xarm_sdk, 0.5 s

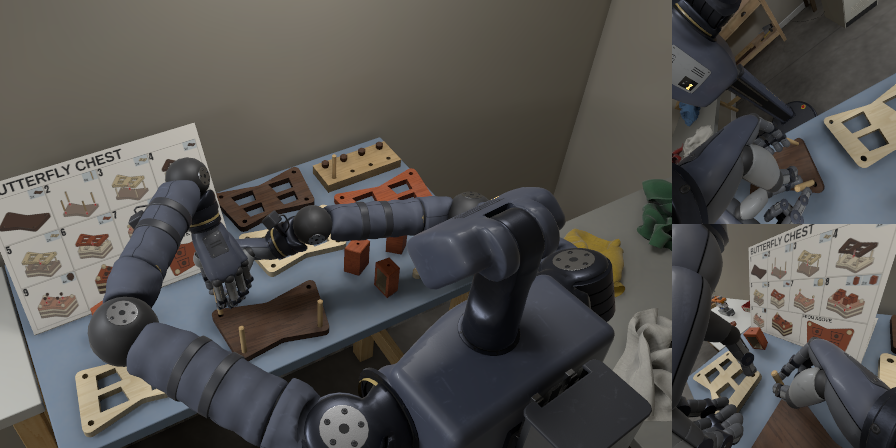R 548 162 89, -23 75 -62, 96 26 -4, 0, tips 15 35 125, 16 55 126, 7 44 67, -10 41 59, -21 40 54. L 502 185 141, 12 0 -99, 99 0 12, 31, tips 15 -24 124, 21 -70 125, 4 -70 125, -12 -71 122, -27 -72 109. Base. Camera -297 500 1147, 57 -42 -71, -58 -81 1
right.set_servo_cartesian([547.7, 162.4, 88.9, -175.9, -51.6, 102.0])
right.set_gripper_position(0)
right.move_thumb(15.3, 35.0, 124.7)
right.move_index(16.0, 55.4, 126.3)
right.move_middle(6.7, 43.9, 66.7)
right.move_ring(-9.6, 41.0, 59.2)
right.move_little(-21.3, 40.5, 54.0)
left.set_servo_cartesian([502.0, 184.7, 141.3, 173.0, 0.0, 89.9])
left.set_gripper_position(274)
left.move_thumb(15.0, -24.1, 124.4)
left.move_index(20.9, -69.8, 125.3)
left.move_middle(4.1, -70.2, 124.8)
left.move_ring(-12.4, -70.9, 121.7)
left.move_little(-27.3, -72.4, 109.2)
base.move(0.0, 0.0, 0.0)

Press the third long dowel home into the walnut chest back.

right.set_servo_cartesian([550.0, 160.9, 83.7, -179.5, -51.8, 104.8])
right.move_thumb(16.2, 42.1, 122.6)
right.move_index(17.0, 47.4, 123.9)
right.move_middle(6.7, 43.9, 66.6)
right.move_ring(-9.7, 40.7, 59.6)
right.move_little(-21.2, 40.2, 54.3)
left.set_servo_cartesian([512.4, 175.0, 136.6, 173.0, 0.1, 90.0])
left.set_gripper_position(270)
left.move_thumb(14.9, -24.1, 124.3)
left.move_middle(4.1, -70.4, 124.9)
left.move_ring(-12.5, -71.2, 121.7)
left.move_little(-27.3, -72.3, 109.2)
